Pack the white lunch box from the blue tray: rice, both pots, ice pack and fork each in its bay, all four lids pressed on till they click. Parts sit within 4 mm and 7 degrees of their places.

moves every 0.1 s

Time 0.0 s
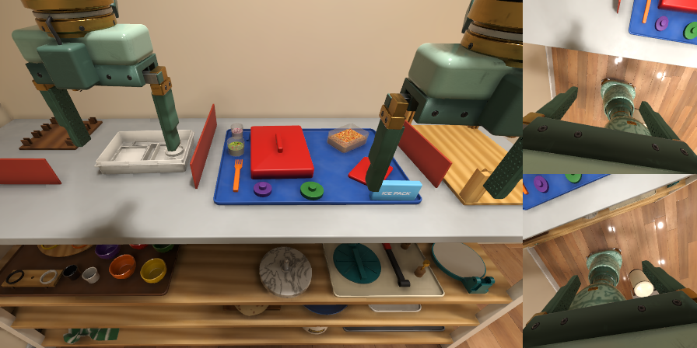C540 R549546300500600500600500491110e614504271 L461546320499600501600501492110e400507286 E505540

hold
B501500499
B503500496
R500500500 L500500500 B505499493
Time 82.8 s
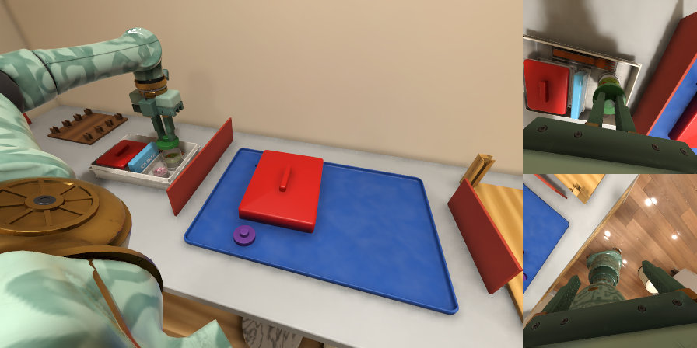C541 R586545247500600500562500422110e609504179 L440593397500600500597500476018e410536331 E552540

hold
hold
L501500500
hold
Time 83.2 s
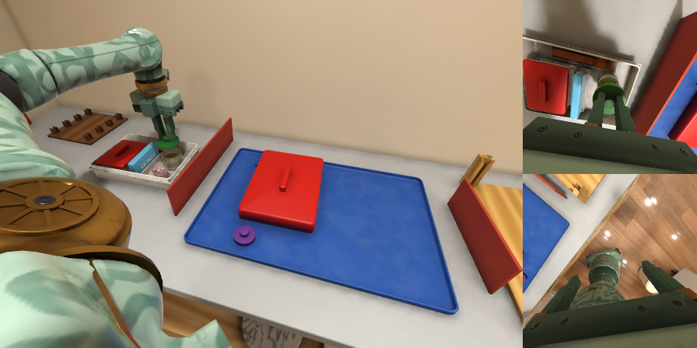C541 R586545247500600500562500422110e609504179 L440593397500600500597500476018e410536332 E552540

hold
hold
L498507501
L497514503
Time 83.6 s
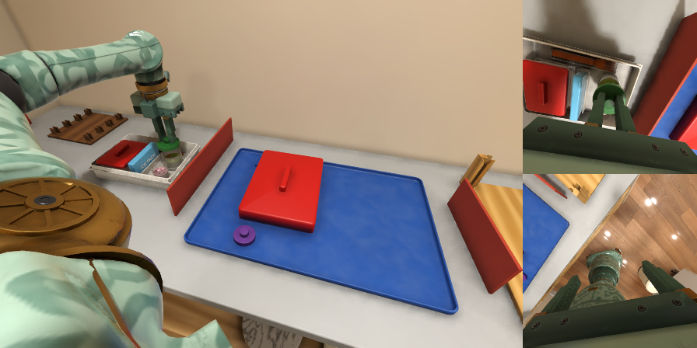C541 R586545247500600500562500422110e609504180 L440595397500600499597500476018e411536332 E552540

L497516503501500500500
L498515501
L499511499
L500508499
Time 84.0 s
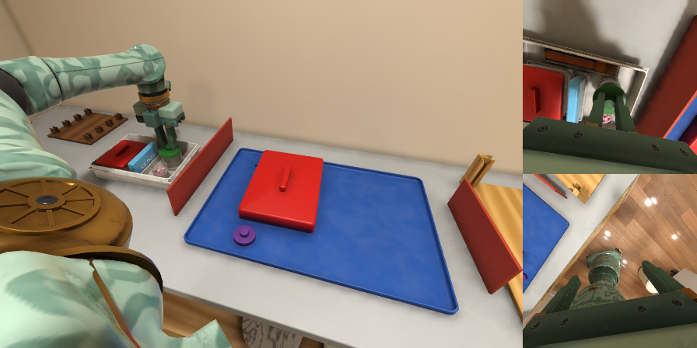C541 R586545247500600500562500422110e609504179 L439601398500600500597500476018e411537332 E552540

L500507500
L500507500
hold
hold
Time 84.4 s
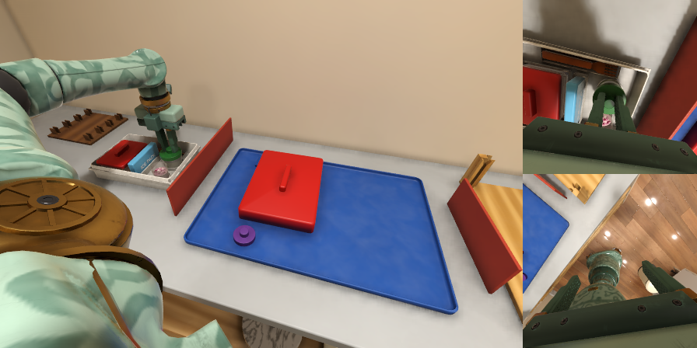C541 R586546247500600500562500422110e609504180 L440603398500600500597500476018e411537333 E552540

hold
L499503500
L500505500
L499506500
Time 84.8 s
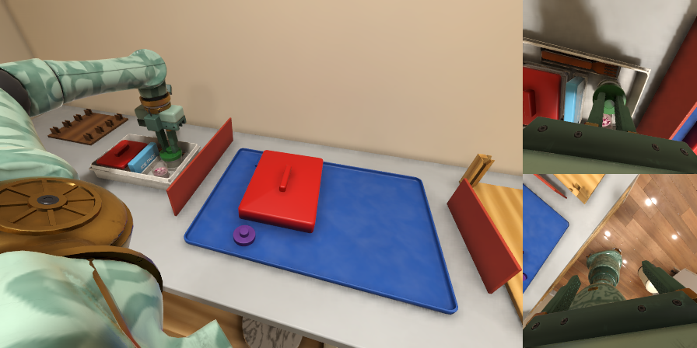C540 R586546247500600500562500422110e609504180 L440603398500600501597500476018e411537333 E552540

L499507500
L499507500
hold
hold
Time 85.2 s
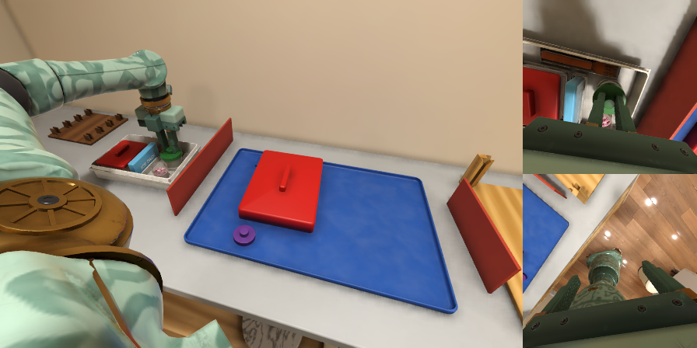C540 R586546247500600500562500422110e609504180 L440604398500600501597500476018e411537333 E552540

L499503500499500500516
L499500500
L499499500
hold
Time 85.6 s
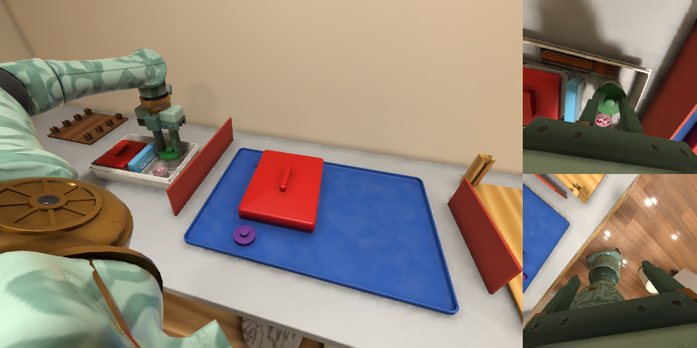C541 R586545247500600500562500422110e609504179 L440603398500600500597500476034e411537333 E552540

hold
L500497500
L500486500e498502498
L501473499
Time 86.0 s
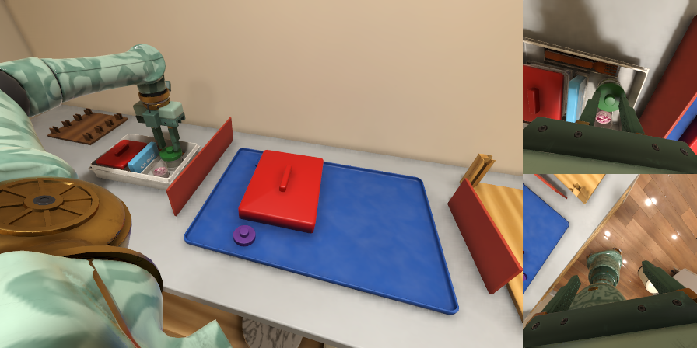C541 R585545247500600500562500422110e609503179 L440600398500600500597500476034e411537332 E552540

L504465494
L510466487
L520478476
L528491467
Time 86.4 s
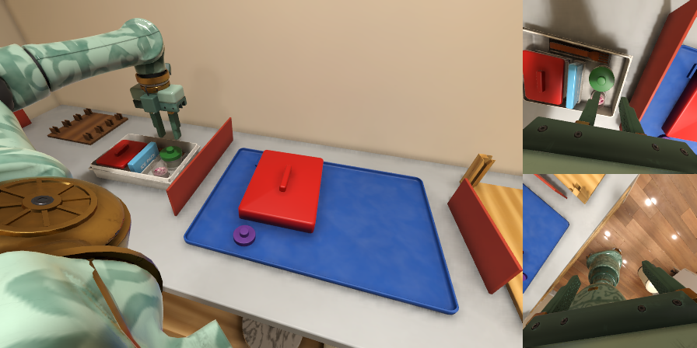C541 R585545247500600500562500422110e609503179 L446588391500600501597501476034e409535330 E552540

L532499461e492496491
L534501459
L534501458
L533501459
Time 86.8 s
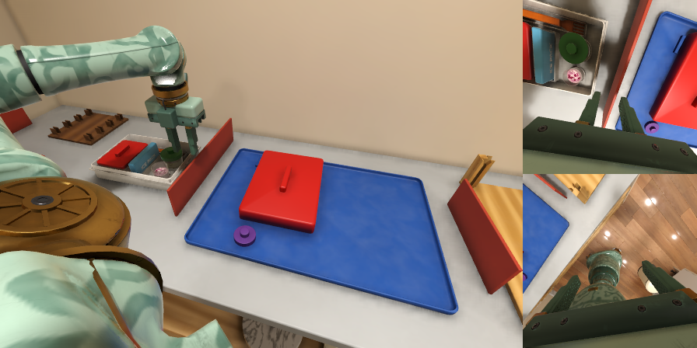C541 R586546247500600500562500422110e609504180 L460589374499600501597501476034e406533326 E552540

L534501459
L535501459e505502506
L534501458498500500500e507504509
L534501458e511506513
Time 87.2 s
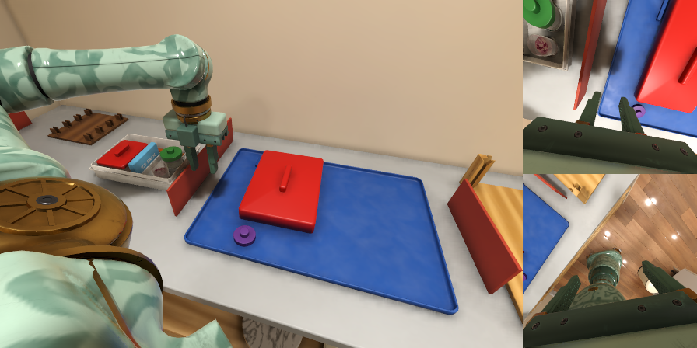C541 R586546247500600500562500422110e609503179 L474589358499600501597501476034e408533328 E552540

L534502459
L534501460
L532502460
L530504463
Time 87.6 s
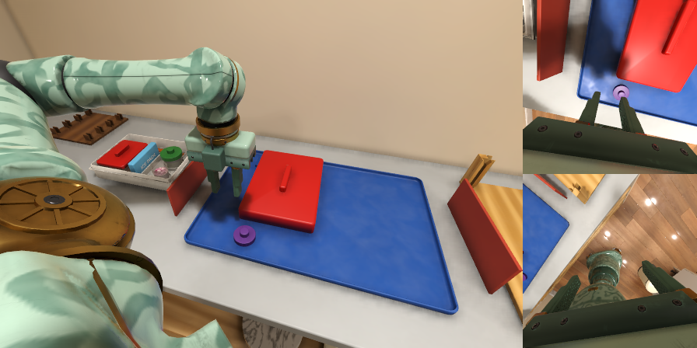C541 R586546247500600500562500422110e609504180 L488590341499600501597501476034e415537336 E552540

L524513471
L517522480
L508524489
L502520496
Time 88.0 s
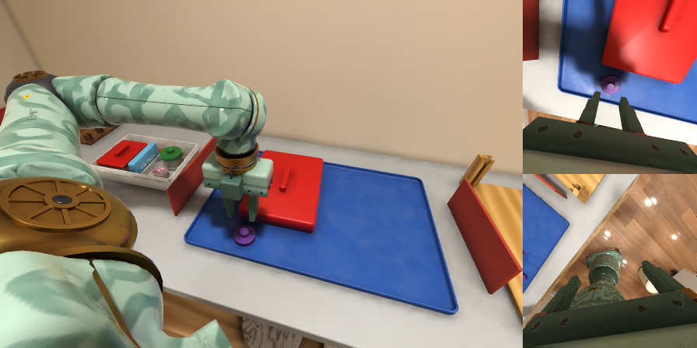C541 R586546247500600500562500422110e609504179 L494598334500600500597500476034e423543342 E552540

L500512499
hold
hold
hold
